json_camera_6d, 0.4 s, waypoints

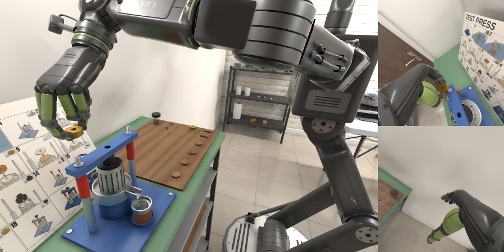R 50 -444 999, -4 91 41, -93 -18 32, 96, tips 15 -12 123, 21 106 124, 4 106 125, -13 107 122, -28 104 102. L -207 4 355, -3 91 41, 31 -38 87, 21, tips 15 -27 124, 24 -63 125, 7 -64 125, -10 -43 56, -22 -41 51. Base. Camera 416, 4 -91 -41
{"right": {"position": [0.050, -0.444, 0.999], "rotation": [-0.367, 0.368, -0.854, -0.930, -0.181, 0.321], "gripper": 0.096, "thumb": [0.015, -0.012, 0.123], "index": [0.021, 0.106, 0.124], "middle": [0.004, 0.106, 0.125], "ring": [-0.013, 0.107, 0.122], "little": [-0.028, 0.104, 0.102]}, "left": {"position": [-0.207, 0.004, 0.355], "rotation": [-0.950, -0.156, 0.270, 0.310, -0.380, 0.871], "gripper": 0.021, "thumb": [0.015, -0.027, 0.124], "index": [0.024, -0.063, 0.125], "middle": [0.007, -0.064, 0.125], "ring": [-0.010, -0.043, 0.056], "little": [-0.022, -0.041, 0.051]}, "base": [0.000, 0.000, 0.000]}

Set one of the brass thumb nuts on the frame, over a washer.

{"right": {"position": [0.050, -0.444, 1.000], "rotation": [-0.367, 0.368, -0.855, -0.930, -0.180, 0.321], "gripper": 0.096, "thumb": [0.015, -0.012, 0.123], "index": [0.021, 0.106, 0.124], "middle": [0.004, 0.106, 0.125], "ring": [-0.013, 0.107, 0.122], "little": [-0.028, 0.104, 0.102]}, "left": {"position": [-0.207, 0.014, 0.348], "rotation": [-0.958, -0.150, 0.245, 0.285, -0.379, 0.880], "gripper": 0.006, "thumb": [0.018, -0.048, 0.118], "index": [0.022, -0.052, 0.122], "middle": [0.006, -0.052, 0.120], "ring": [-0.010, -0.043, 0.056], "little": [-0.021, -0.041, 0.051]}, "base": [0.000, 0.000, 0.000]}
